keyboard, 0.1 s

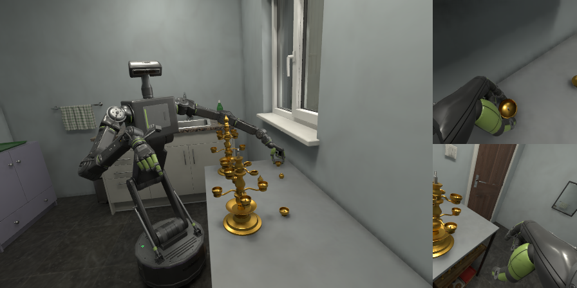R -246 322 758, 41 89 -20, 32 -35 -88, 41, tips 15 8 124, 15 85 125, 6 43 74, -10 40 66, -22 39 60. L 370 544 1312, -5 94 -34, -99 0 14, 23, tips 15 -19 124, 14 -70 125, 7 -44 65, -10 -40 58, -22 -41 52. Base. Camera 572, -2 28 96, 100 8 0

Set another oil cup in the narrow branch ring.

L> r2 w1 x15 middle 0 -1 0
